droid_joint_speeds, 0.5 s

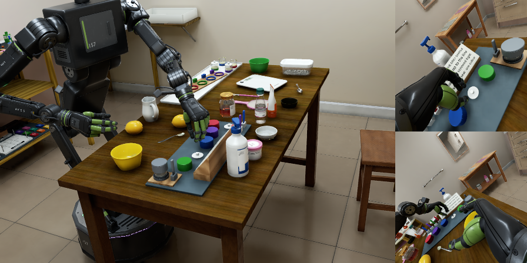R joints -35 51 -1 124 30 0 91, 379 -223 912, 41 88 -26, 90 -43 -1, 84, tips 15 -3 125, 23 95 127, 7 96 126, -10 40 66, -21 39 60. L joints 51 -3 -48 58 16 -61 33, 627 -45 835, 3 -5 -100, -97 22 -4, 19, tips 15 -30 125, 24 -64 125, 6 -64 125, -10 -40 66, -21 -39 60. Torso joints 440. Base. Camera 1536 -994 1514, -61 65 -45, 75 65 -9

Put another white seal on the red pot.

[0.00, 0.00, 0.00, 0.00, 0.00, 0.00, 0.00, 0.13, 0.000, 0.000, 0.000, 0.000, 0.000, 0.000, 0.000, 0.000, 0.000, 0.000, 0.000, 0.000, 0.000, 0.000, 0.000, 0.15, -0.06, -0.30, -0.36, 0.20, 0.27, 0.10, 0.80, 0.000, 0.000, 0.000, 0.000, 0.000, 0.000, 0.000, 0.000, 0.000, 0.000, 0.000, 0.000, 0.000, 0.000, 0.000, -0.002, 0.000, 0.000, 0.000]
